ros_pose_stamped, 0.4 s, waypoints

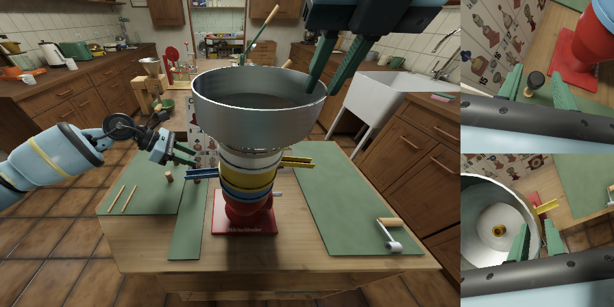R 451 -141 1210, 26 -2 -96, -18 -98 -2, 24. L 578 126 937, 13 -77 -62, -98 -17 1, 44. Base. Head 0 42. Camera 209 0 1286, 74 0 -67, 0 -100 0
right_pose: {position: {x: 0.4510, y: -0.1405, z: 1.2096}, orientation: {x: 0.987, y: -0.092, z: 0.133, w: 0.000}}
right_gripper: {position: 0.0239}
left_pose: {position: {x: 0.5782, y: 0.1261, z: 0.9370}, orientation: {x: 0.692, y: -0.577, z: 0.329, w: 0.282}}
left_gripper: {position: 0.0439}
base: {forward: 0.0000, left: 0.0000, turn_left: 0.000}
head: {pan: -0.001, tilt: 0.732}

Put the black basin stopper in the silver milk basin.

right_pose: {position: {x: 0.4472, y: -0.1621, z: 1.2811}, orientation: {x: 0.982, y: -0.165, z: 0.092, w: 0.001}}
left_pose: {position: {x: 0.5781, y: 0.1260, z: 0.9225}, orientation: {x: 0.693, y: -0.575, z: 0.330, w: 0.283}}
base: {forward: -0.0001, left: 0.0000, turn_left: 0.000}
